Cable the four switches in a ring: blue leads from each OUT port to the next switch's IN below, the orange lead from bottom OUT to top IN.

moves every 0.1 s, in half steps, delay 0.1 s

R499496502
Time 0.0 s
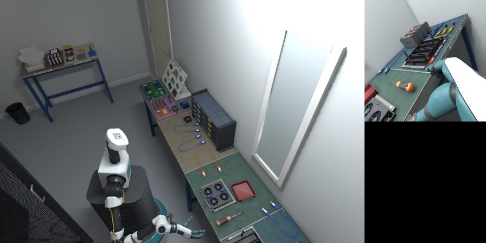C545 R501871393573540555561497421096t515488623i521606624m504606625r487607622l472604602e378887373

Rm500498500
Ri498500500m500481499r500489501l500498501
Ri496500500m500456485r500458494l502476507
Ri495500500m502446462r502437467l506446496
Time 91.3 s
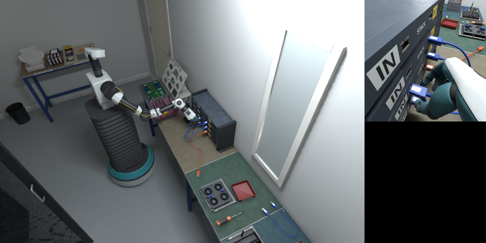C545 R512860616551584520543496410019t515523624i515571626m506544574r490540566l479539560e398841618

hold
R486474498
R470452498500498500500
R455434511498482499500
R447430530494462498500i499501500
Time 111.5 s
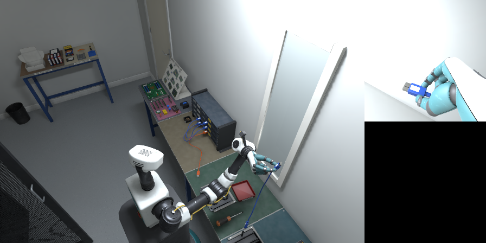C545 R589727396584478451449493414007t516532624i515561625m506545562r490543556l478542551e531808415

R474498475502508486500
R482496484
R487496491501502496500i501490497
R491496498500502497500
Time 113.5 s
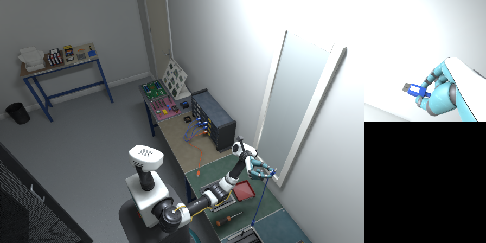C545 R582727389577469444441502419008t515530624i515561625m506545562r490543556l478542551e532811413

B502520500
B502524500
B502528500
B503532500
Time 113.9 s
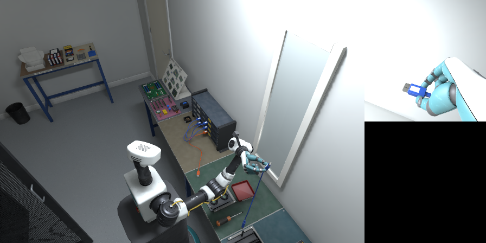C545 R578727398577469444441502419008t515530624i515561625m506545562r490543556l478542551e528811421

B504536500
B504540500
B504543500
B505547500
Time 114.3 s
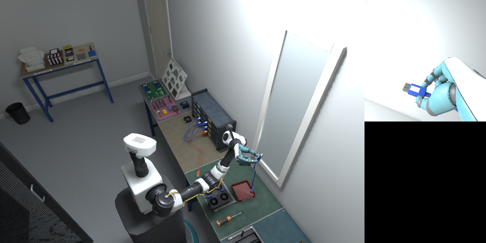C545 R571727411577469444441502419008t515530624i515561625m506545562r490543556l478542551e521811434

B505550500
B505553500
B505556500
B506559499
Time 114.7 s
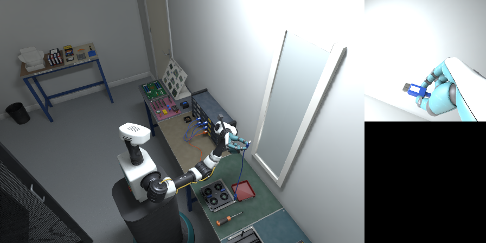C545 R562727430577469444441502419008t515530624i515561625m506545562r490543556l478542551e512811453

B506561500
B506563500
B506566500
B507568500
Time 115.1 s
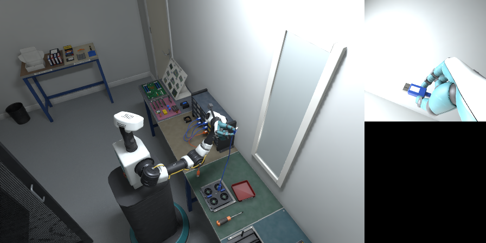C545 R550727454577469444441502419008t515530624i515561625m506545562r490543556l478542551e500811477

B507570500
B507572500
B507573500
B507574500
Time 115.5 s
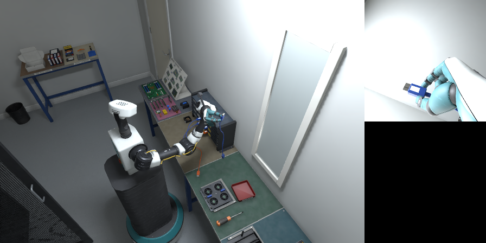C545 R537727481577469444441502419008t515530624i515561625m506545562r490543556l478542551e487811504

B507575499
B507577499
B507576500
B507575500
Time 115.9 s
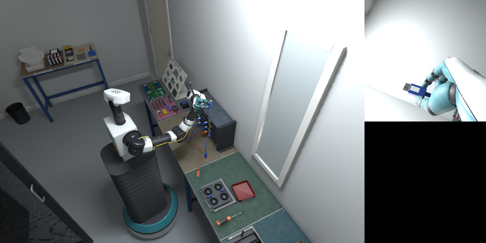C545 R525727506576469443441502419008t515530624i515561625m506545562r490543556l478542551e472811533

B508576500
B508575500
B507576500
B507575500
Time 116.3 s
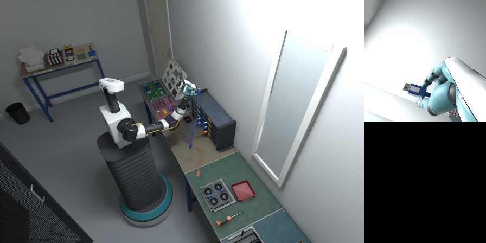C545 R508727539576469443441502419008t515530624i515561625m506545562r490543556l478542551e458811563

B507574500
B507572500
B507571500
B507569500
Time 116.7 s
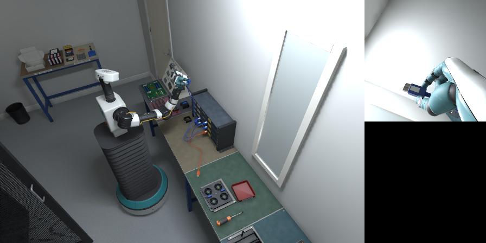C545 R494727569576469443441502419008t515530624i515561625m506545562r490543556l478542551e444811591

B506567499
B506566499
B506563500
B506560500
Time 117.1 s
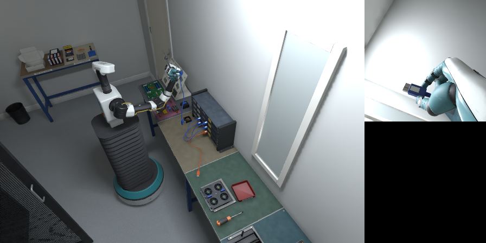C545 R481727594576469443441502419008t515530624i515561625m506545562r490543556l478542551e431811617

B506557500
B505554500
B505552500
B504548500
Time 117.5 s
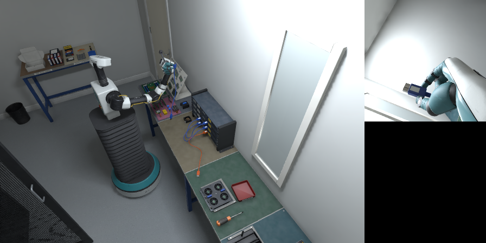C545 R470727617576469443441502419008t515530624i515561625m506545562r490543556l478542551e420811640

B504545500
B504540500
B504537500
B503533500
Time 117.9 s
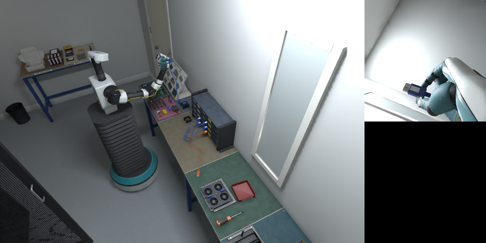C545 R461727635576469443441502419008t515530624i515561625m506545562r490543556l478542551e412811658

B503529500
B502525500
B502522500
B502518500
